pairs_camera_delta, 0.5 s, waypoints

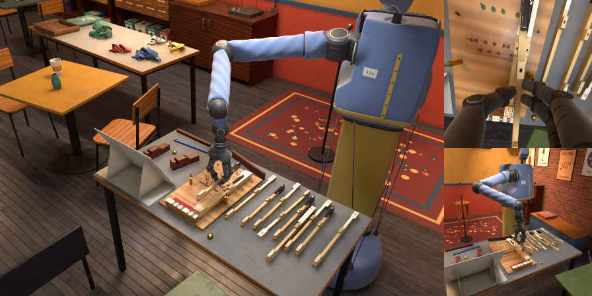R -15 148 1854, -4 88 46, 84 27 -46, 6, tips 0 -14 176, 15 15 177, -15 15 178. Base. Camera 1293, 2 -84 -55

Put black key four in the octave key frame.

position x=-15 y=+12 z=+46 rotation rx=-0.2 ry=+5.0 rz=+3.1 grip=-6 thumb thumb_x=+0 thumb_y=+22 thumb_z=-11 index index_x=+0 index_y=-17 index_z=-7 middle middle_x=+0 middle_y=-19 middle_z=-8 | base forward=+0 left=+0 turn_left=+0.0
